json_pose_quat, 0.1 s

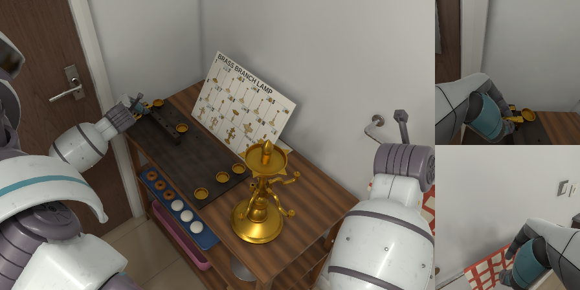R 766 -504 443, 45 37 -81, 64 -76 0, 11, tips 21 36 153, 23 81 155, 8 54 92. L 579 440 96, 70 7 -71, 9 -100 -2, 0, tips 20 -45 152, 26 -70 155, 9 -56 79. Base. Camera 61 -608 1117, 44 51 -74, 76 -65 0
{"right": {"position": [0.766, -0.504, 0.443], "rotation": [0.104, -0.894, -0.327, -0.288], "gripper": 0.011, "thumb": [0.021, 0.036, 0.153], "index": [0.023, 0.081, 0.155], "middle": [0.008, 0.054, 0.092]}, "left": {"position": [0.579, 0.440, 0.096], "rotation": [0.024, -0.923, -0.039, -0.382], "gripper": 0.000, "thumb": [0.020, -0.045, 0.152], "index": [0.026, -0.070, 0.155], "middle": [0.009, -0.056, 0.079]}, "base": [0.000, 0.000, 0.000]}

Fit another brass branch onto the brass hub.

{"right": {"position": [0.766, -0.504, 0.442], "thumb": [0.022, 0.036, 0.153], "middle": [0.009, 0.054, 0.092]}, "left": {"position": [0.584, 0.421, 0.117], "rotation": [0.019, -0.923, -0.025, -0.383], "thumb": [0.026, -0.071, 0.142], "index": [0.029, -0.043, 0.143]}}
